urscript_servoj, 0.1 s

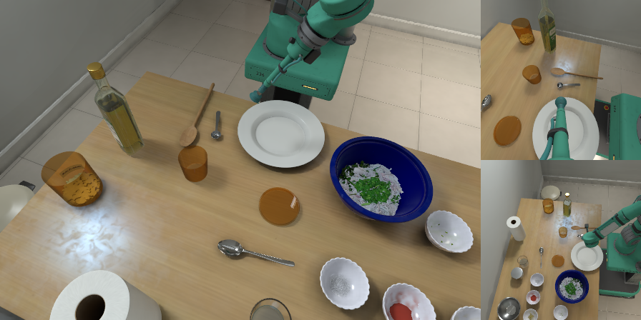R joints -25 -14 24 125 -53 67 -87, 390 -4 178, 12 -47 -88, -90 -41 10, 40. Torso joints 505. Camera 922 152 698, -53 -19 -83, -37 93 2
servoj([-0.4411, -0.2477, 0.4261, 2.1730, -0.9201, 1.1619, -1.5146])
rq_move(0)
set_torso([0.505])

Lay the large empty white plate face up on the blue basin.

servoj([-0.3541, -0.3073, 0.4462, 2.2244, -0.7532, 0.9806, -1.5498])
